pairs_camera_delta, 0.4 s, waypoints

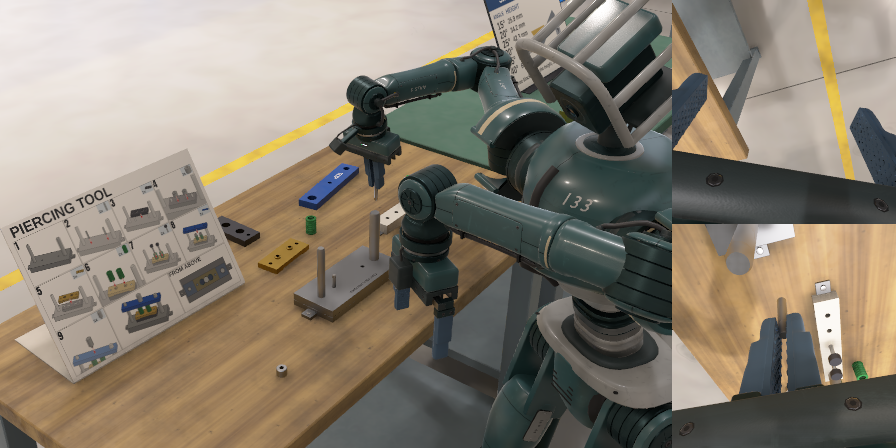R 83 -89 1849, 12 76 63, -79 -32 53, 6. L 117 140 1244, 0 86 51, 37 47 -80, 110. Base. Camera 1052, 0 -86 -51

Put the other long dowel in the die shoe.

R: position x=-26 y=+41 z=-61 rotation rx=-0.3 ry=+0.0 rz=+0.0 grip=-6 | L: position x=+0 y=+1 z=+0
